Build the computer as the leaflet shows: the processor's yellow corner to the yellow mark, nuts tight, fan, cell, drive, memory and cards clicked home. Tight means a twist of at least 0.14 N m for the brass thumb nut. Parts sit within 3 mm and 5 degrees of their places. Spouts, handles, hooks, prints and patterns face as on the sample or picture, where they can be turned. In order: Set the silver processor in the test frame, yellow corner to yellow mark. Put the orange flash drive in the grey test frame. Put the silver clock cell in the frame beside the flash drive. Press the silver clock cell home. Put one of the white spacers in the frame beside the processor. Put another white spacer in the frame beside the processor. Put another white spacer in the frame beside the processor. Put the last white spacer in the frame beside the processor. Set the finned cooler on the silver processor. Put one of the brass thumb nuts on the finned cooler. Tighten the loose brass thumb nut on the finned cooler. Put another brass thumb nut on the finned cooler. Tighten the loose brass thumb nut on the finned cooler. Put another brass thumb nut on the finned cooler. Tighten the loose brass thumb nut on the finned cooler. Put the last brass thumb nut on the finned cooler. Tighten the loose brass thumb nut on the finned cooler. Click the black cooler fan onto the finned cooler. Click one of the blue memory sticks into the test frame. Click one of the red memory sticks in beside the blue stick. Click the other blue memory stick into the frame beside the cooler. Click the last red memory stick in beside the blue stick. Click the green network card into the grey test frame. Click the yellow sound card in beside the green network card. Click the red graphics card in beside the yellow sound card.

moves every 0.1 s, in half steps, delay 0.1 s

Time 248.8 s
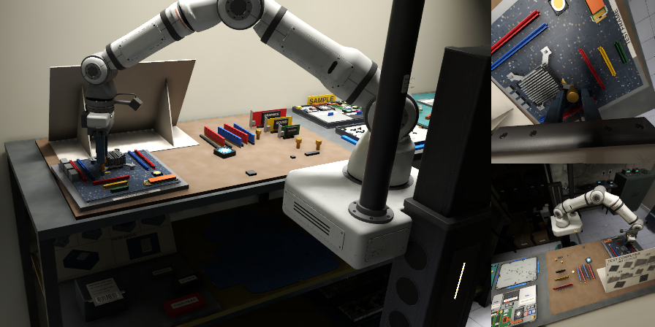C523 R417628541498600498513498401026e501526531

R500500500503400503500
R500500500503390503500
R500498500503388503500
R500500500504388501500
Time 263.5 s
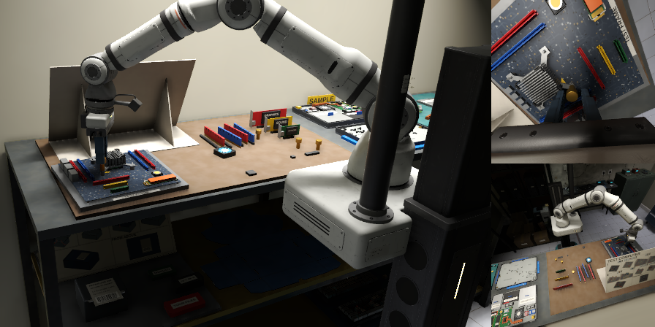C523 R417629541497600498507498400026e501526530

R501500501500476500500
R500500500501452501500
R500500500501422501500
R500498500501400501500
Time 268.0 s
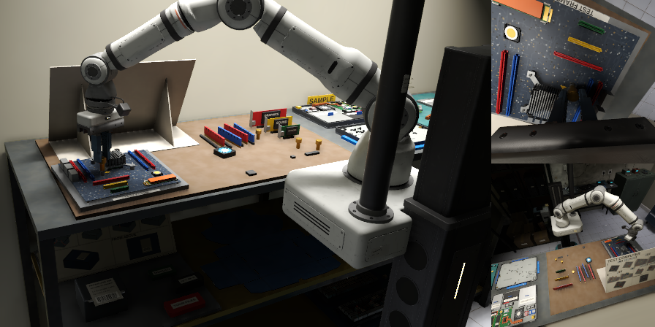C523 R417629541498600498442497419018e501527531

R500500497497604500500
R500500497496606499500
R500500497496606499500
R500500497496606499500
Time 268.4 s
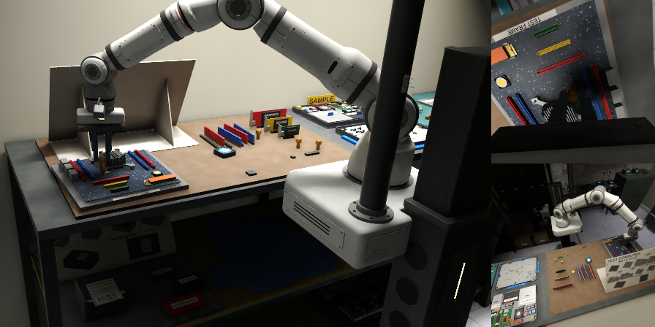C523 R417629541498600498402497479018e501527531

R500500497497606497500
R500500497497604497500
R500500497497604497500
R499500499496606499500
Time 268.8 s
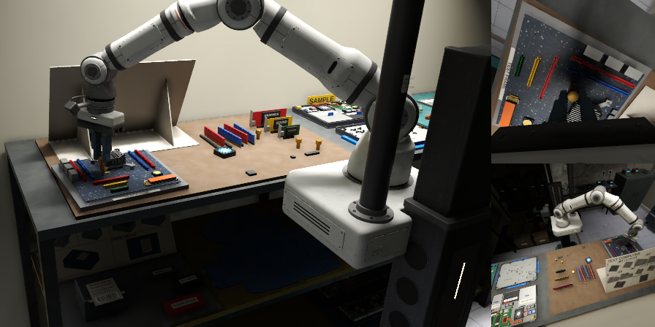C523 R417629541498600498415499553018e501527531

R499500499496606499500
R499500499496606499500
R500500497497606497500
R500500497497606497500
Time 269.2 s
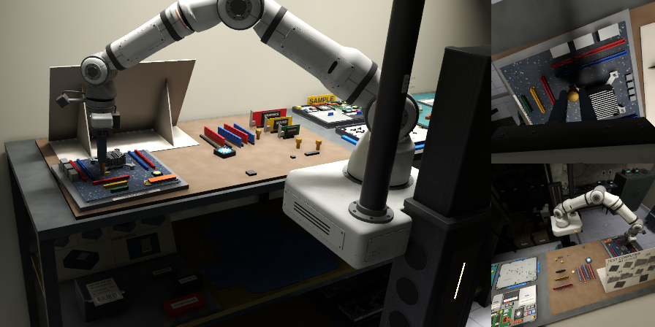C523 R417629541498600498477501597018e501527531

R500500497496606499500
R500500497496606499500
R500500497496606499500
R500500497496604499500
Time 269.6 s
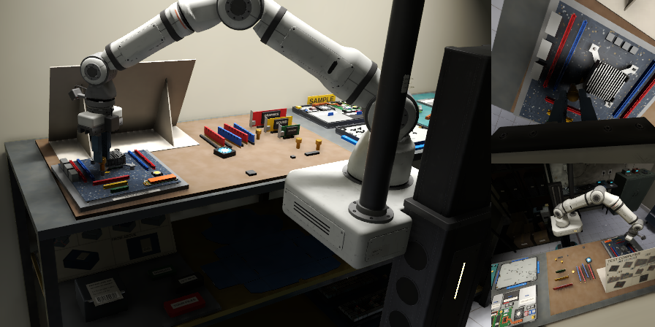C523 R417629541498600499552502585018e501527530

R500500497496604499500
R500500497496606499500
R500500497496606499500
R500500497497606500500
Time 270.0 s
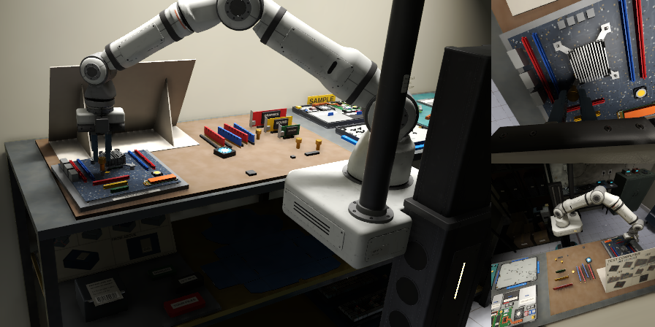C523 R417629541498600498597502524018e501527531

R500500497497606500500
R500500497496604499500
R500500497496604499500
R500500497497606497500
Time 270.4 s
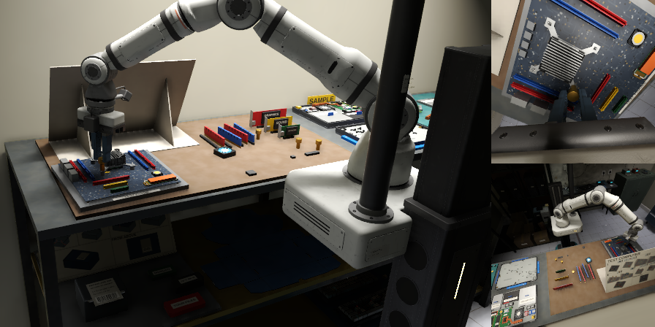C523 R417629541498600498586501449018e501527531

R499500499497606497500
R499500499496600499500
R499500499497574500500
R500500497499544499510
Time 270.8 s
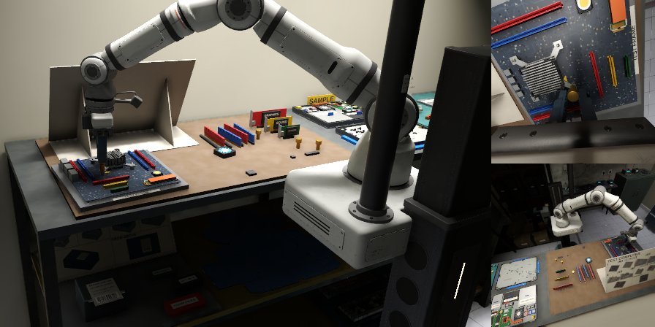C523 R417629541498600498527499404018e501527531

R500500497499520499509
hold
hold
R500498503500496500500
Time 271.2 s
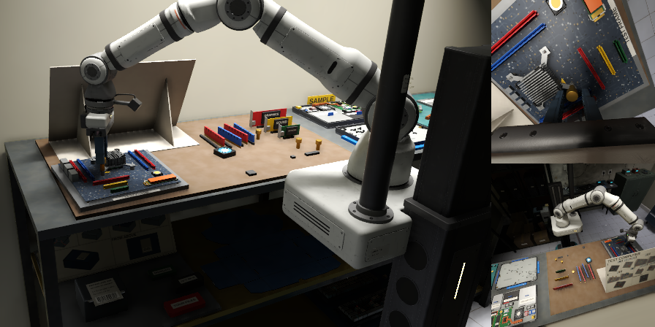C523 R417629541498600498507498400027e501527531

R500500503501478501500
R500500500501452501500
R501500499501422501500
R500500500501400501500
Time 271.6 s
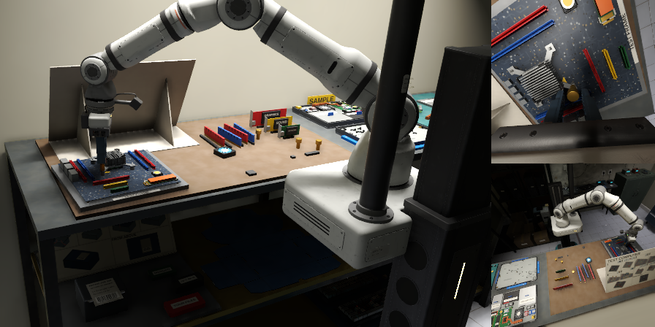C523 R417629541498600498525499403027e501527531

R500498500503390503500
R500498500503388503500
R501500499503388503500
R500500500501388501500
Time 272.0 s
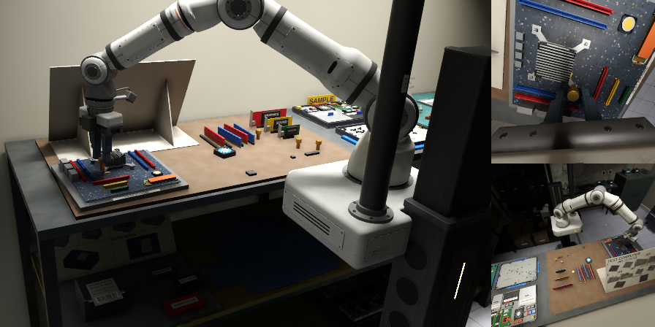C523 R417628541498600498586501449027e501526531

R500500500501388501500
R500500500503388503500
R500500500503386503500
R500498500503386503500
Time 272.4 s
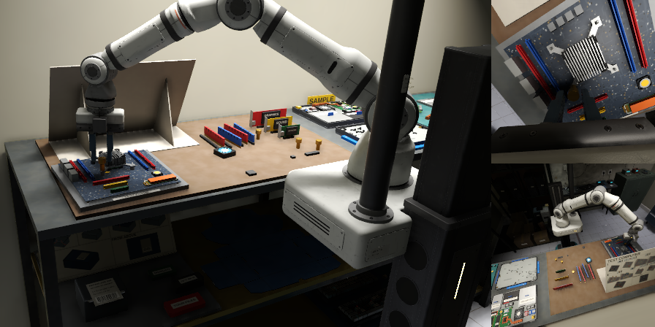C523 R417629541498600498596503529027e501527531

R500500500503388503500
R500500500504388501500
R501500499504388501500
R501500499503388503500
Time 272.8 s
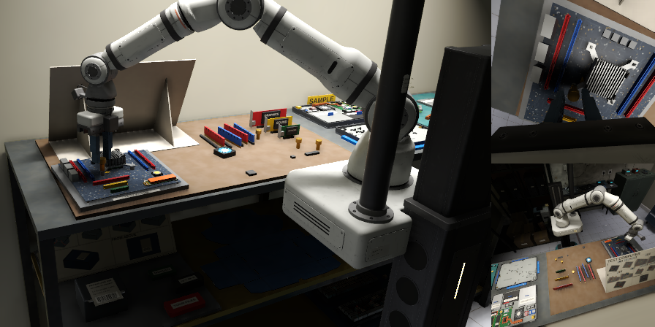C523 R417629541498600498542503591027e501527531

R500498500503388503500
R501498501503394503500
R500500500501422501500
R500500500500454500500
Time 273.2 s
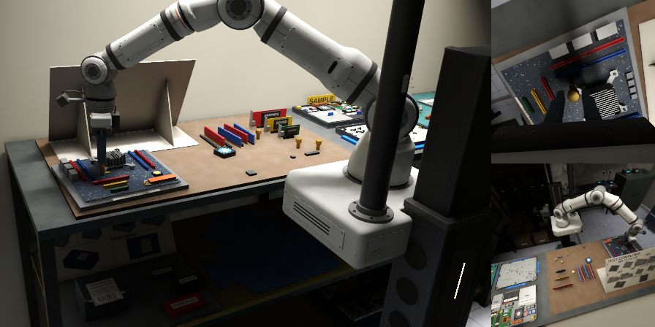C523 R417629541497600498462501593027e501526531

R500500500500480500500
hold
hold
R500498500500502500473
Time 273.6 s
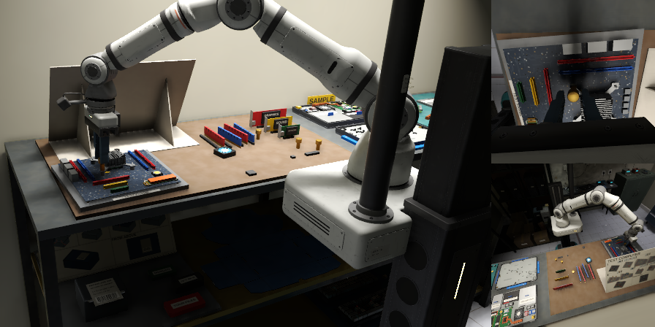C523 R417629541498600497444501583027e501527531

hold
hold
hold
hold
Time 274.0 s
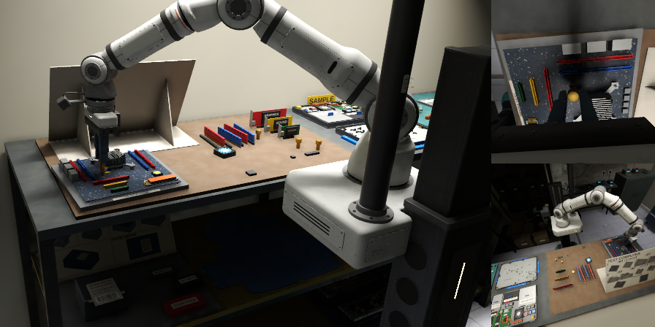C523 R417628541498600497444501583019e501527531

hold
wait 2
R501500499500522500500
R501500499499548499500
R501500499499576499500
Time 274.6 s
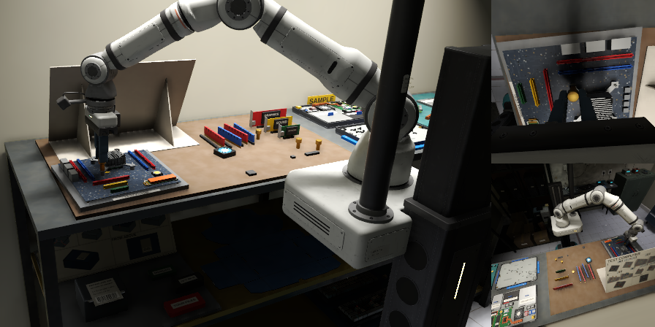C523 R417628541497600498450501586018e501526531

R501500499497596497500
R501500499496604496500
R501500499494606497500
R501500499496606499500
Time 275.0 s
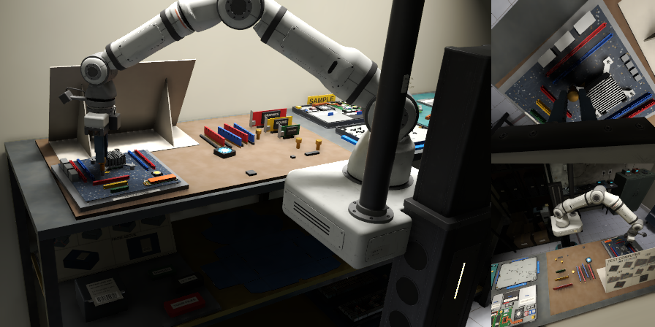C523 R417628541498600499513502599018e501526530

R501500499496606499500
R501500499494606497500
R500500497494606497500
R500500497496606499500
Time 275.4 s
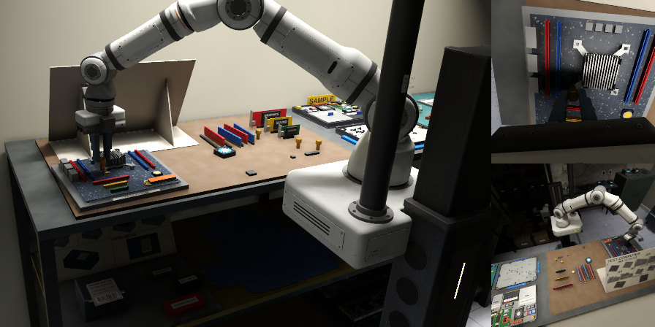C523 R417628541498600499579502561018e501527531

R500500497497606500500
R500500497496608499500
R500500497496608499500
R500500497496606499500
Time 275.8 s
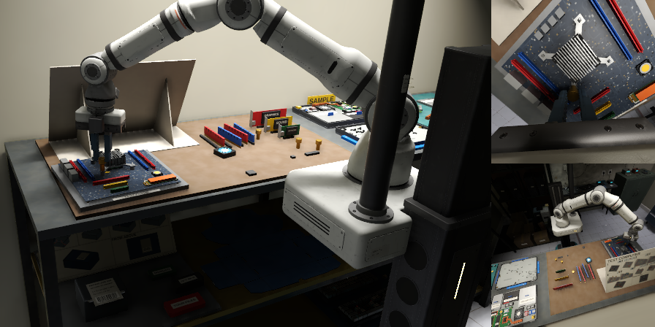C523 R417629541498600498599502486018e501527531

R500500497496600499500
R500500497497576500500
R499500499499546499500
R500500500499522499500
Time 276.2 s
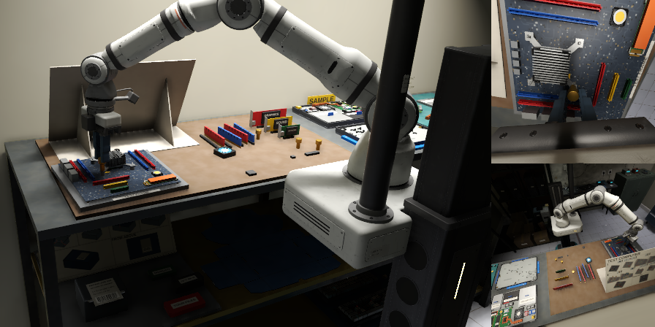C523 R417628541497600498568500427018e501526531

hold
hold
R501500499500500500510
hold
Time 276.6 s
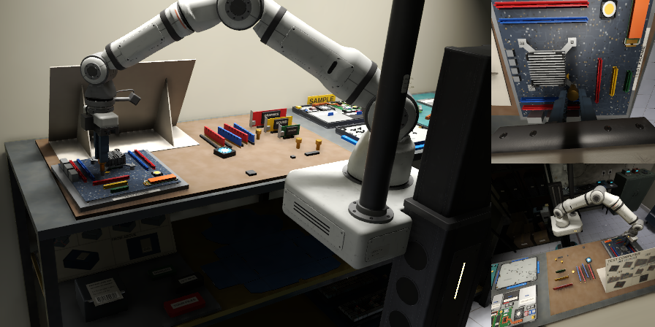C523 R417628541498600498560499420018e501527531

hold
hold
R500498500
R500486500
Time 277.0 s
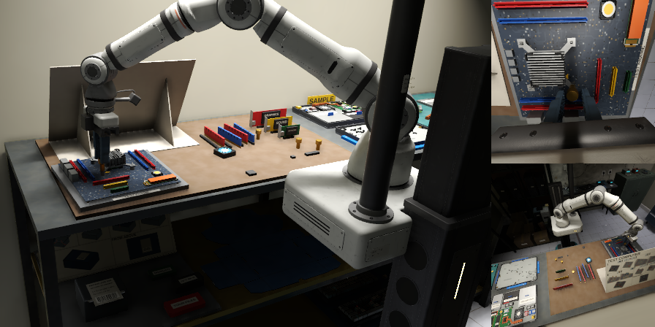C523 R417629541498600498561499420027e501527531

R501474501
R509466508500492500500
R519468518500484500503
R537482536501468501500
